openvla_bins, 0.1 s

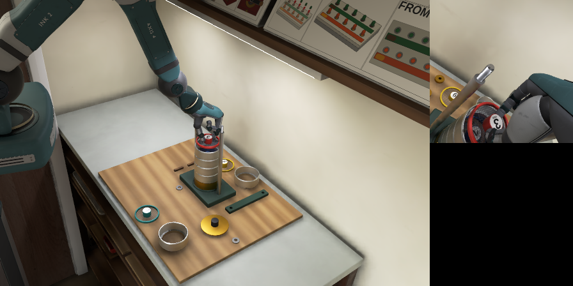R -18 -19 1278, -3 82 57, 91 -21 35, 9, tips 15 29 124, 16 63 125, 6 44 63. Base. Camera 928, 3 -82 -57

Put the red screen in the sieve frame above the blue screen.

128 129 128 128 129 127 0 128 128 128 128 128 128 128 128 128 128 128 128
